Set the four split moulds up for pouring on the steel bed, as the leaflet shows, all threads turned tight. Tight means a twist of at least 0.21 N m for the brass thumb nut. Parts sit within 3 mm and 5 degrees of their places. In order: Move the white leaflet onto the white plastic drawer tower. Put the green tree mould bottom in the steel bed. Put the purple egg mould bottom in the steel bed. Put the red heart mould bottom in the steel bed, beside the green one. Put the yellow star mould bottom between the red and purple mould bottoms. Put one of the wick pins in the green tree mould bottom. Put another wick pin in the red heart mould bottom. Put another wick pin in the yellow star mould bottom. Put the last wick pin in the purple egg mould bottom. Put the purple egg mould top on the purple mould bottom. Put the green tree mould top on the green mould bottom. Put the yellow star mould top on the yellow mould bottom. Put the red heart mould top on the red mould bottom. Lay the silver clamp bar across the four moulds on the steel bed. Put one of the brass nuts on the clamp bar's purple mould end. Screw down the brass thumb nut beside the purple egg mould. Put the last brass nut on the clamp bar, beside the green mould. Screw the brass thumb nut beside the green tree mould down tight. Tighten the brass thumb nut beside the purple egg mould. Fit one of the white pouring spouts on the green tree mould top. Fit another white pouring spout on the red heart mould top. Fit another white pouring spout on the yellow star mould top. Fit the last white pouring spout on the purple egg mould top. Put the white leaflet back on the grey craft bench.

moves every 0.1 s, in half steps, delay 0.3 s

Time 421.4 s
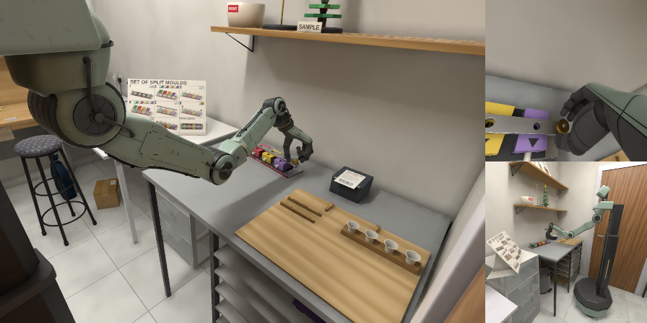C530 R561633496500600499596500528036t519528648i531584650m508584650r487549580e482603422

R502500499503428501500
R500500500501428504500
R500500500501428504500
R502500499501428504500
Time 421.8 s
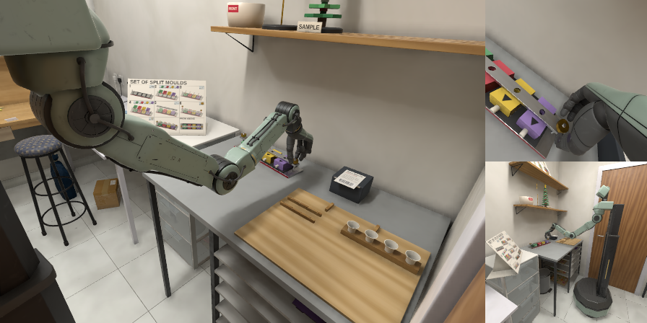C530 R561633496501600499567500575036t519528648i531584650m508584650r487549580e486606414

R502500499501430502500
R500498500501434502500
R498498501501442504500
R500498500501458504500
